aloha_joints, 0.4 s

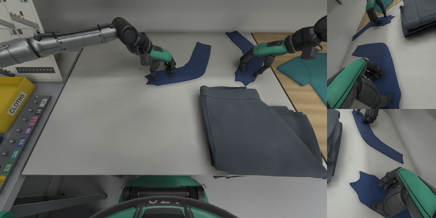R joints 53 56 -31 76 91 -75 -53, 578 -361 816, -1 0 -100, 57 82 0, 36, tips 15 21 124, 21 72 125, 4 72 125, -12 73 122, -28 75 109. L joints 93 35 -92 92 88 -46 -9, 550 3 816, 0 0 -100, -43 90 0, 50, tips 15 -14 125, 21 -79 126, 4 -79 126, -13 -80 122, -28 -82 110. Torso joints 182. Base. Head 0 48. Camera 161 0 1210, 51 0 -86, 0 -100 0
[1.623, 0.608, -1.610, 1.608, 1.536, -0.808, -0.155, 0.52, 0.015, -0.014, 0.125, 0.021, -0.079, 0.126, 0.004, -0.079, 0.126, -0.013, -0.080, 0.122, -0.028, -0.082, 0.110, 0.932, 0.973, -0.542, 1.318, 1.583, -1.307, -0.917, 0.38, 0.015, 0.021, 0.124, 0.021, 0.072, 0.125, 0.004, 0.072, 0.125, -0.012, 0.073, 0.122, -0.028, 0.075, 0.109, 0.182, 0.000, 0.000, 0.000, -0.001, 0.837]

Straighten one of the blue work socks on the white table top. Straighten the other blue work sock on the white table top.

[1.584, 0.717, -1.561, 1.630, 1.677, -0.884, -0.432, 0.52, 0.015, -0.014, 0.124, 0.020, -0.078, 0.126, 0.004, -0.079, 0.126, -0.013, -0.080, 0.122, -0.028, -0.082, 0.110, 0.901, 0.978, -0.552, 1.405, 1.542, -1.261, -0.800, 0.39, 0.016, 0.021, 0.125, 0.021, 0.073, 0.126, 0.003, 0.074, 0.126, -0.012, 0.073, 0.122, -0.027, 0.074, 0.109, 0.182, 0.000, 0.000, 0.000, 0.000, 0.838]
